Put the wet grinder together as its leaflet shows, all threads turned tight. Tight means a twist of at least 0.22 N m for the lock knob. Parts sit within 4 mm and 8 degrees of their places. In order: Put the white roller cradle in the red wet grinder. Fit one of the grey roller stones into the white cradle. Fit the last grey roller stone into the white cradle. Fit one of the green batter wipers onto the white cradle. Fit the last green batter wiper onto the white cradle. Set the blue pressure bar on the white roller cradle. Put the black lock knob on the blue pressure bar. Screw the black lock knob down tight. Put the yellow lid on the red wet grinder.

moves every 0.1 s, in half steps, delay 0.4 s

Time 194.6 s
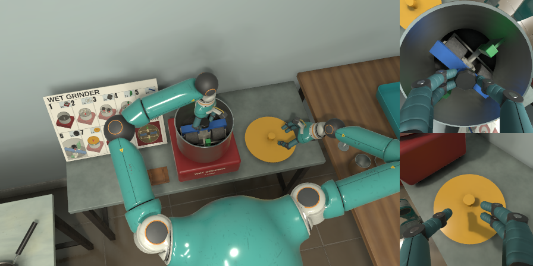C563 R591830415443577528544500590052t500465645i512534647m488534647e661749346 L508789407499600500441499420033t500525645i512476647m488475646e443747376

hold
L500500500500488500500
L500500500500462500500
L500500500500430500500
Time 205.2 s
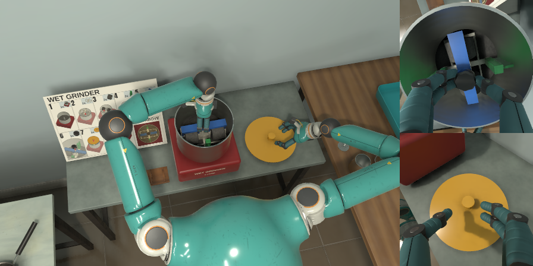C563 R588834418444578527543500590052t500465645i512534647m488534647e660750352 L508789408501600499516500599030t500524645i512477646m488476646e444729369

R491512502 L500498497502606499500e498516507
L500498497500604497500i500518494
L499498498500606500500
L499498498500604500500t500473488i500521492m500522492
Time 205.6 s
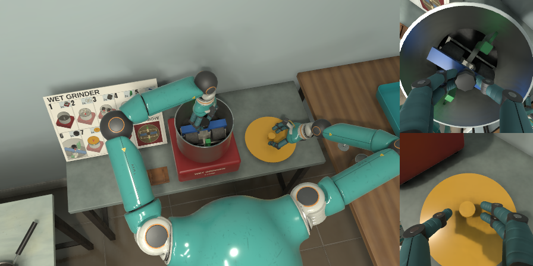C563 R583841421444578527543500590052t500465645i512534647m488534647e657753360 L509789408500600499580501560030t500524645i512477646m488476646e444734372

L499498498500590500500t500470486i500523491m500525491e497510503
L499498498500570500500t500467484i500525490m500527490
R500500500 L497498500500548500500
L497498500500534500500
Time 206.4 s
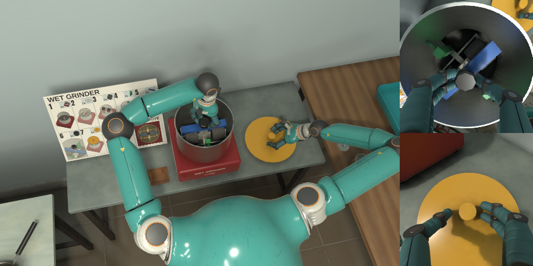C563 R582842421444578527544500590052t500465645i512534647m488534647e657753362 L509789408499600500579501438030t500524645i512477646m488476646e443740374

L497498500500532500500
L498498501500526500500
L498498501500516500500
hold
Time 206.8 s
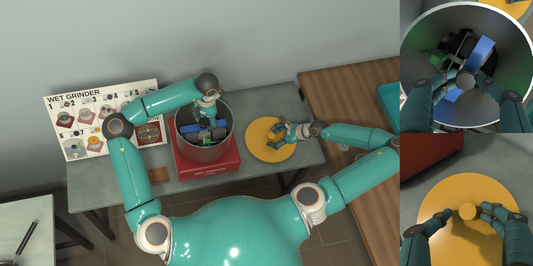C563 R582842421444578527544500590052t500465645i512534647m488534647e657753362 L509789408499600500561501421030t500524645i512477646m488477646e443741374

hold
Rt500504500i500496500m500495500 Lt500474489i500519493m500520493
Rt500512500i500488500m500488500 Lt500491497i500507498m500507498
Ri500488500m500488500 Lt500501500i500499500m500499500
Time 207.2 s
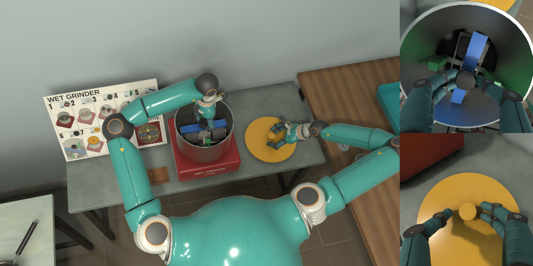C563 R582842421444578527543500590052t500465645i512534647m488534647e657753362 L509789407499600500546501411030t500524645i512477646m488477646e443742375

Rt500512500i500488500m500487500 Lt500502500i500498500m500498500
Rt500503499i500497499m500497499 Lt500502500i500497500m500497500
Rt500512496i500490497m500490497 Lt500503500i500496500m500496500
Rt500522490i500483493m500484493 Lt500507500i500493500m500493500
Rt500527487i500478491m500480491
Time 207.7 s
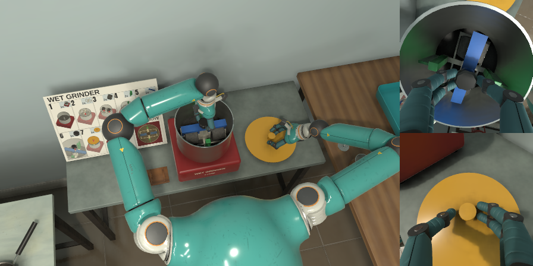C563 R582842421444578527544500590034t500474645i512525647m488525647e657753362 L509789408499600500546501411032t500526645i512476646m488477646e443742375

Rt500522489i500480492m500484493 Lt500503500
Rt500520491i500480493m500485494 Lm500498500
R500496500t500520492m500485495 L499498498
R500480500 L497482500
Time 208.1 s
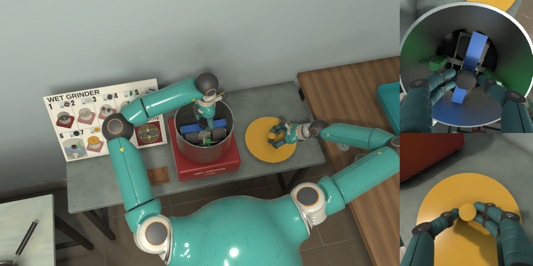C563 R582843421444578527544500590022t500481644i512521646m488517645e657753362 L509789408499600501545501411041t500530645i512472646m488472647e443742375

R500460500 L489462499
R496436498500498500500 L462452496508504501500e468472475
R489418499500494500500t500522490i500479493m500484494 L432452493520508501500e436470457
R482404497499490498500t500525488i500477491m500482492 L410456488528512502500
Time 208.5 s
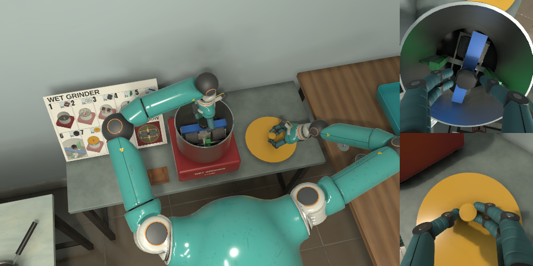C563 R582842421444578527543500590021t500481644i512521646m488517645e657753362 L509789408499600500545501411048t500533645i512468646m488468647e443742375

R476400497499486498500t500528486i500475490m500479491 L402464488531512502500
R473398497500484500500t500530484i500473488m500478490 L399472490532514504500
R473400497500484500500 L400480489534514505500
R473398497499482498500 L402490488535514504500
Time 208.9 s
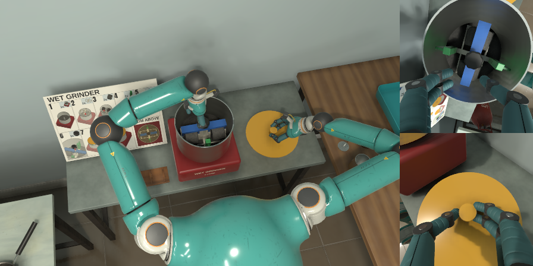C563 R581827421443578526541500591021t500481644i512521646m488516645e658750356 L498779407499599510542510410048t500533645i512468646m488468647e436737370

R472398498499482498500 L402500488535514504500e413516390
R472400498500482500500 L400510489534514505500
R469400498500482500500 L400516489534514502500
R462404496499482498500e476480537 L400526489534512502500
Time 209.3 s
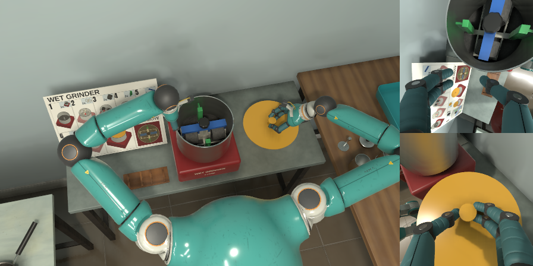C563 R576808420441578520532500595020t500482644i512520646m488516645e659748354 L479773405498595532533531411048t500533645i512468646m488468647e416737354

R452410494499482498500e469472543 L400534489534512502500
R435422490500482500500e460472551 L404536488530512503500
R421438489500482500500e452474558 L413532488527510503500
R410460485499482498500e445472559 L435524493520508501500
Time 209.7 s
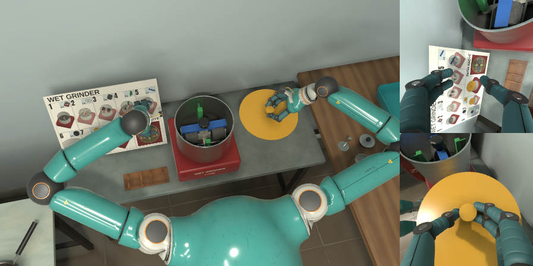C563 R569784419439579510517500599020t500482644i512521646m488516645e656745359 L456775403502581558522556420048t500533645i512468646m488468647e398742328

R402478485499482498500e439472558 L456516496513506499500
R399494485500482500500 L477508498506502500500
R396502482500482500500
R396508482500484500500
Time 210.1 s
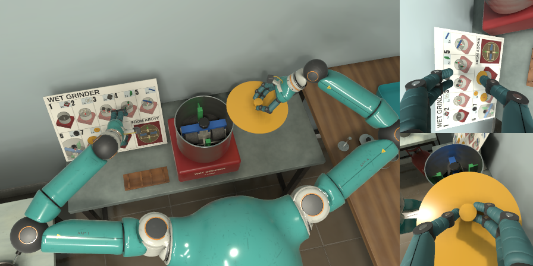C563 R554768416439579501503501600020t500482644i512521646m488516645e648740369 L436782401505567574514573433048t500533645i512468646m488468647e393745298

R399512482500484500500t500528485e424486547
R409514484498486501500e429490540
R419516486498488501500e435492532
R438514490501492502500e452498524
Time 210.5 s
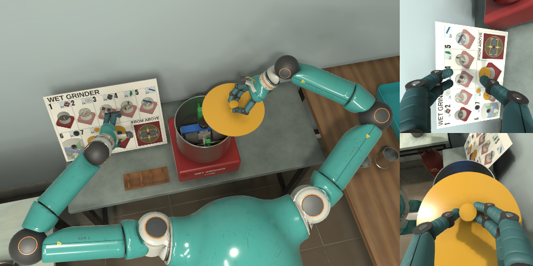C563 R532767412441580493490501599020t500482644i512521646m488516645e633735382 L432784401506564576513575435048t500533645i512468646m488468647e394744290

R459510493
R480504496501498502500
hold
hold
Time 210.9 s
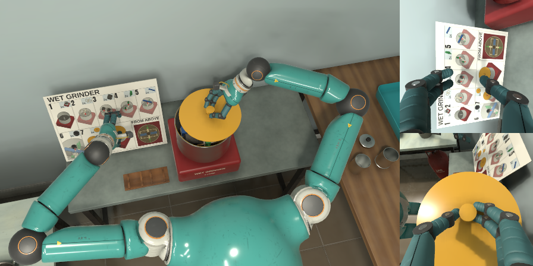C563 R514770409442580487481502598020t500482644i512520646m488516645e618733391 L432783401506564576513575435048t500533645i512468646m488468647e394744290

hold
hold
hold
hold
R503510497
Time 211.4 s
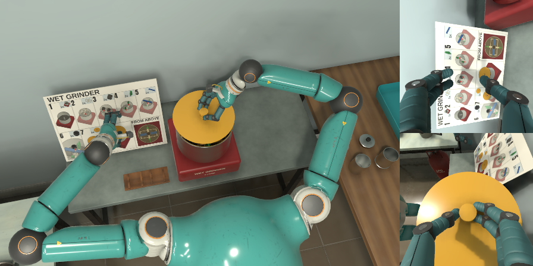C563 R509771408442580486478501598020t500482644i512520646m488516645e613733393 L432784401506565576513575435048t500533645i512468646m488468647e394744290

R506522495503500500500
R507524496
R503520497
R500516500
R500514500
R500514500
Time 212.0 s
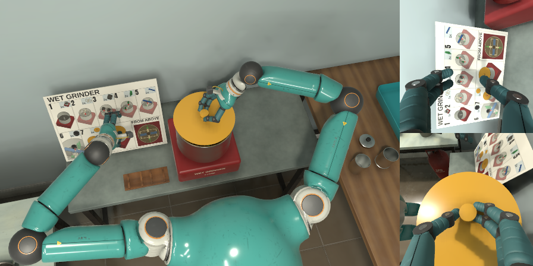C563 R510774408442580487478500598020t500482644i512521646m488516645e614734393 L432784401506565576513575435048t500533645i512468646m488468647e394744290

R502514499
R502512499
L500500500
hold
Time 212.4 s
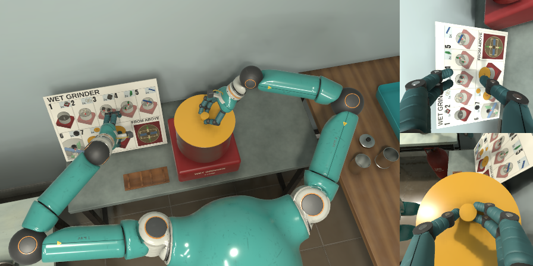C563 R510778408442580487479500598020t500482644i512521646m488516645e615735394 L432784401506565576513575435048t500533645i512468646m488468647e394744290

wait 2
R500506497t500514494i500485495m500488495
Rt500499500i500499500m500499500
Rt500499500i500501500m500501500
Rt500498500i500502500m500502500
Rt500497500i500503500m500503500
Rt500493501i500505500m500508501
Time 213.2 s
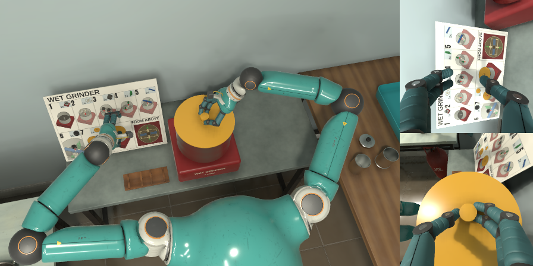C563 R510779408441580488479499598020t500482644i512521646m488516645e615736394 L432784401506565576513575435048t500533645i512468646m488468647e394744290

Rt500493501i500505500m500510501
R500502500i500503500m500511501
Rt500497501i500501500m500510501
Rt500498501m500509502
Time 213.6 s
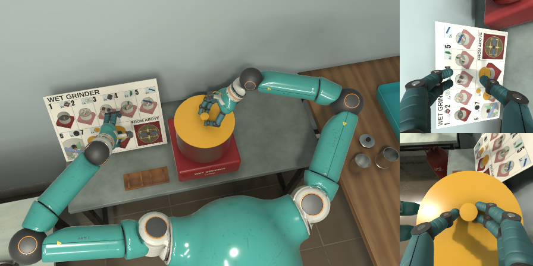C563 R510780408441580488479499598025t500480644i512524647m488519645e615736394 L432784401506565576513575435048t500533645i512468646m488468647e394744290

R505494503t500493501i500506500m500514501
R515482505t500493500m500515501
R528466508m500508500
R540450510i500502500m500498500e527484479
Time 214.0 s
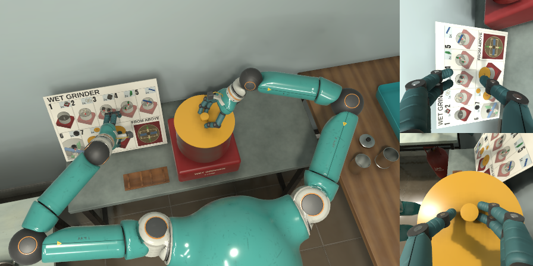C563 R510780407442580487478500598038t500473645i512528647m488527645e615736394 L432784401506564576513575435048t500533645i512468646m488468647e394744290

R554444514m500494500
R568446515
R577450518
R581452520
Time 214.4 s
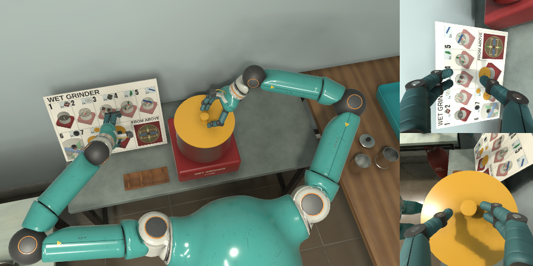C563 R513776408442580487478500598054t500466645i512533647m488540647e618735393 L432784401506565576513575435048t500533645i512468646m488468647e394744290

R584452520e541494467
R582452518
R578454517
R570460516
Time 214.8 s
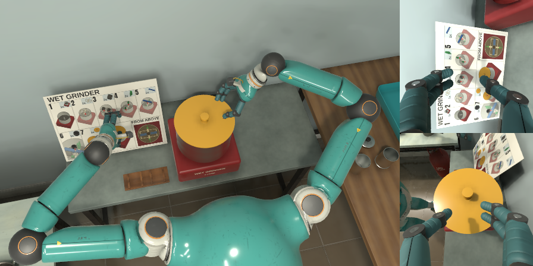C563 R525766411441580488479499598053t500465645i512534647m488535647e626734387 L432784401506564576513575435048t500533645i512468646m488468647e394744290

R557468514
R540476510
R524486506
R510494502
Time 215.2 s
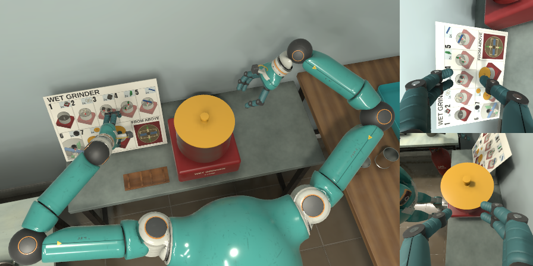C563 R543755414441580487478499598053t500465645i512534647m488534647e635733380 L432783401506564576513575435048t500533645i512468646m488468647e394744290

hold
R500500500
hold
hold
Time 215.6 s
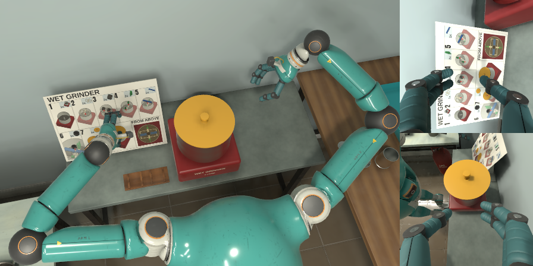C563 R554749417441580487478500598053t500465645i512534647m488534647e637734378 L432784401506565576513575435048t500533645i512468646m488468647e394744290

hold
hold
hold
hold
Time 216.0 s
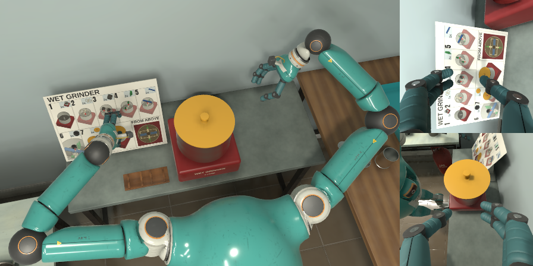C563 R554748417441580487478500598053t500465645i512534647m488534647e637734378 L432784401506565576513575435048t500533645i512468646m488468647e394744290

hold
hold
hold
hold
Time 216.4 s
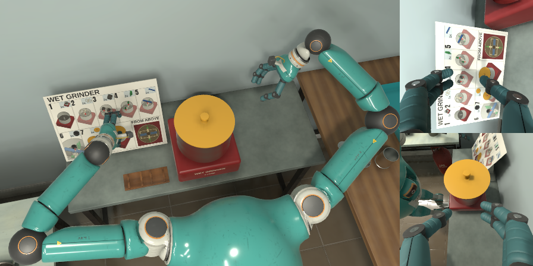C563 R554748417441580487478500598053t500465645i512534647m488534647e637734378 L432784401506565576513575435048t500533645i512468646m488468647e394744290

done
